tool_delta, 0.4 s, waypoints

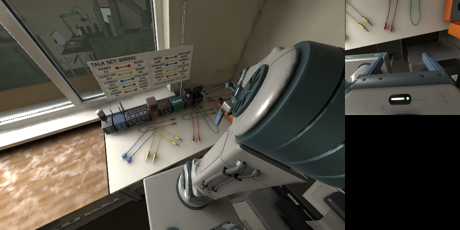R 273 443 355, 0 100 0, 95 0 32, 110. Base. Camera 726, 0 75 66, 100 0 0

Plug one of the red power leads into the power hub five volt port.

R500500598 B500500500
